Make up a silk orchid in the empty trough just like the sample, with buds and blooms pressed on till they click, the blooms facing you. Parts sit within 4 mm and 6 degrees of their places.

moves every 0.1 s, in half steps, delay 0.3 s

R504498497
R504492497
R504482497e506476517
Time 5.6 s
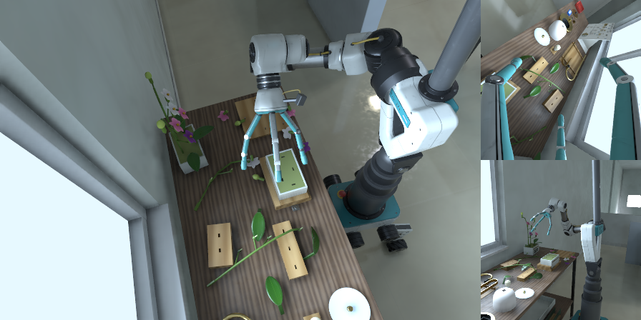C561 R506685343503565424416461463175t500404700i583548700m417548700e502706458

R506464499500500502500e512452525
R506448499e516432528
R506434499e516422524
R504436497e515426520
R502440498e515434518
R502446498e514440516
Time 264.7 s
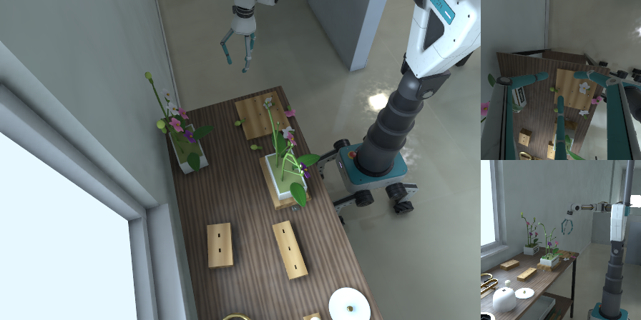C561 R479720473483598490598516484063t500462700i533519700m467519700e548652552

R542582466514560443500
R537584460516560445500
R532584453522558444500e445538399
R526580452525556446500
R522568453527550452500
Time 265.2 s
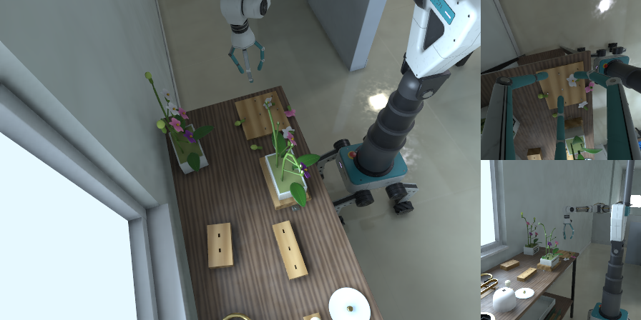C561 R489733469514599495586486451063t500462700i533519700m467518700e540656542

R518554459525544460500
R516538467520532471500
R513526478515522480500
R508514487508512489500
hold
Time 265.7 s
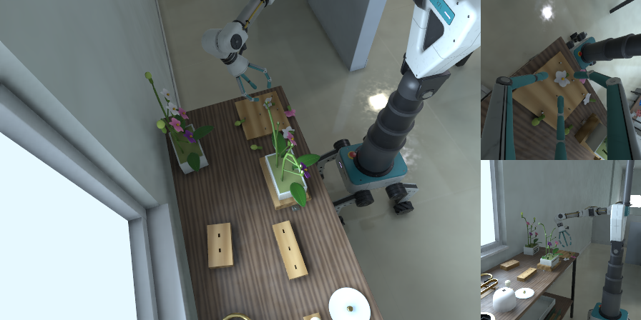C561 R496748460549587498551470419063t500462700i533519700m467518700e529664520

R504500497
hold
hold
hold
hold
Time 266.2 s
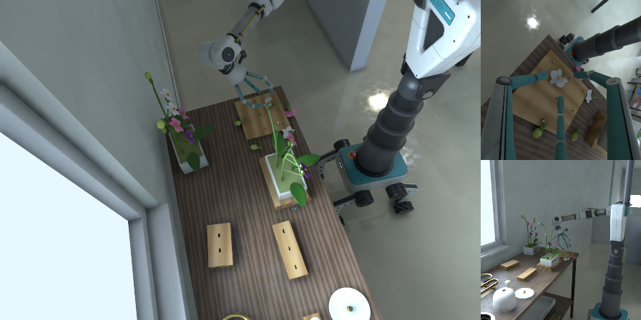C561 R498752457557582499539472413063t500462700i533519700m467518700e528667512

hold
hold
hold
R512512498
R520526497502500500500
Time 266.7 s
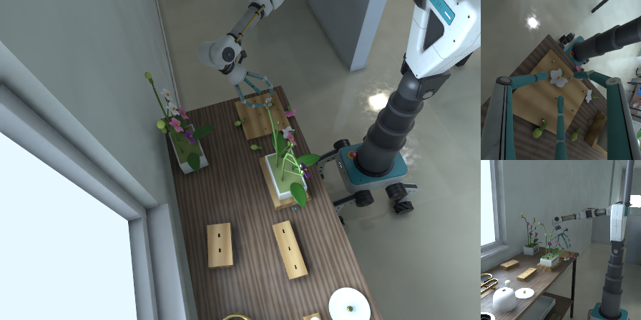C561 R498752457557582499540472413063t500462700i533519700m467518700e528667513

R526534496
R524532497
R524530497
R522526499
R516518500
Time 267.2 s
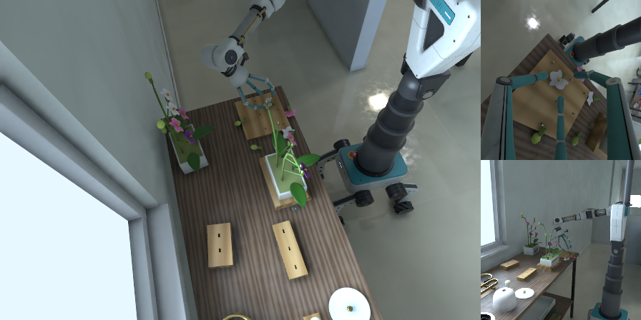C561 R500755457557582499540472413063t500462700i533519700m467518700e528669513

R512512498
Re500500498
hold
R504498499
Rt500503500i497498500m503499500
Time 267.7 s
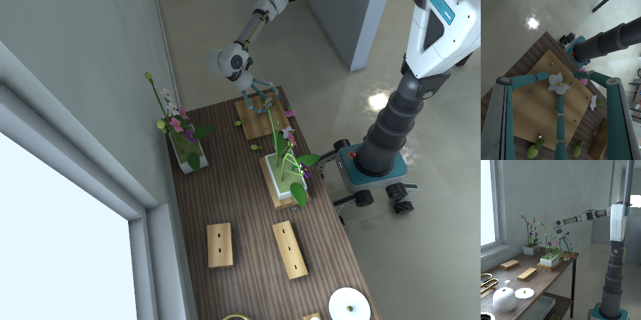C561 R504761457557582499540472413063t500462700i533519700m467518700e529672514

Rt500505500i495497500m505498500
Rt500505500
Rt500505500i495497500m505497500
Rt500501500i495497500m501499500
Ri495497500
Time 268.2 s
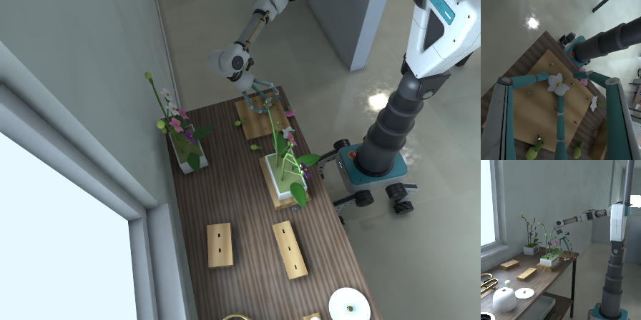C561 R504761457557582499540472413058t500465700i531518700m469518700e529671514

Ri495497499
Ri495497499
Ri495497500
Rt500502500i499500500m502498499
R502492498t500503499i499499499m505497498
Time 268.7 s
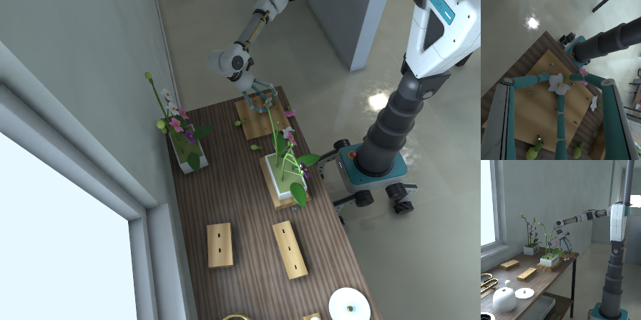C561 R504761457557582499540472413050t500467700i523513700m471517700e529671514

R498470498m505498499
R496446499i497498499m503498499
R494436499
R496442499
R498462498
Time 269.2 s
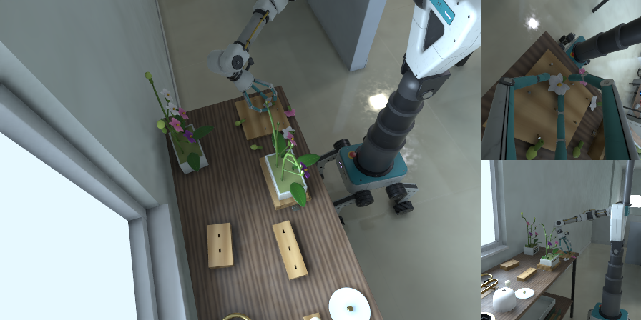C561 R504760457557582499540472413048t500467699i522512699m472517699e529671515

R500478498
hold
hold
hold
R512466470493496521500e507474533
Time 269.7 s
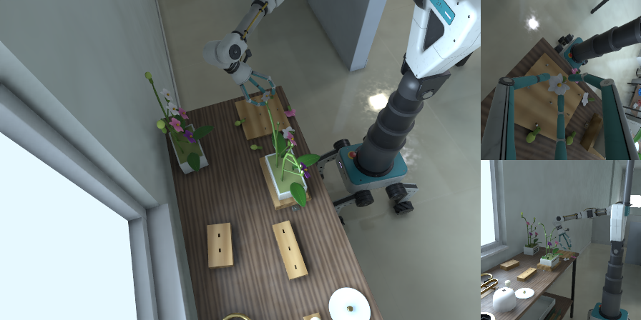C561 R503750457557582499540472413047t500468699i522512699m472516699e529667516

R522434438488494542500e514456559
R532408415482492559500e518444570
R537402408481492563500
R537404406481492563500
R537406404483492563500
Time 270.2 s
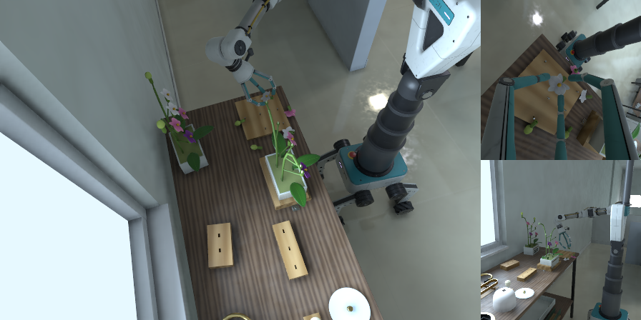C561 R503747453548588498544474414047t500468699i521512699m472516699e530663521

R539406404485492565500
R541406403485492565500
R539408404487492566500
R539410404489492566500
R537412404491492566500
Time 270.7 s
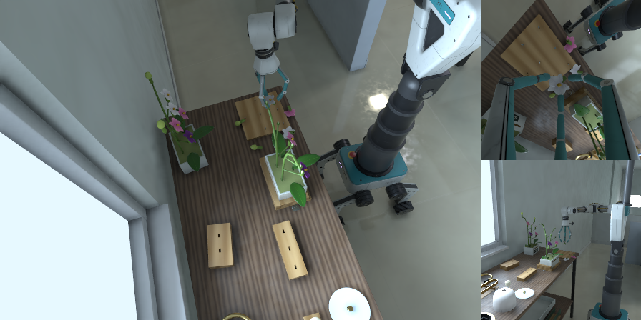C561 R507727433503599488558488419047t500468699i521512699m472516699e532654529

R535412404493492566500e468474414
R533420408495494565500e469472393
R532428413495494561500
R528448425497496553500
R522466440498496541500
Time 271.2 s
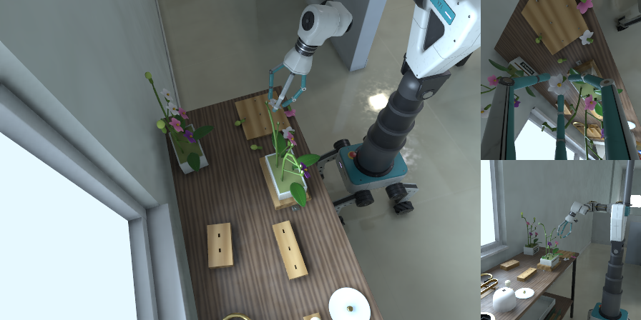C561 R511708413458589480563513423047t500468699i521512699m472516699e527649516

R515490462498498529500
R509504479498498516500
R505514491499500508500
R503512495
R502510498
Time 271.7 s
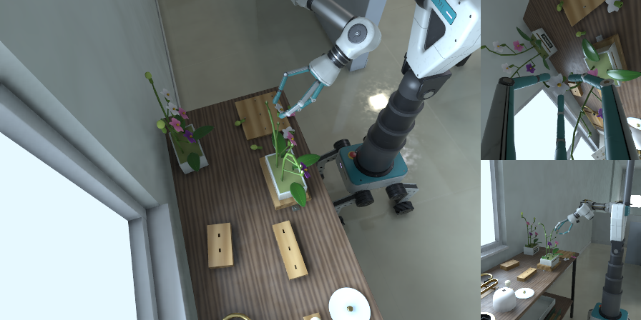C561 R514697397429567477557533425047t500468699i522512699m472516699e522646493

hold
hold
hold
hold
hold
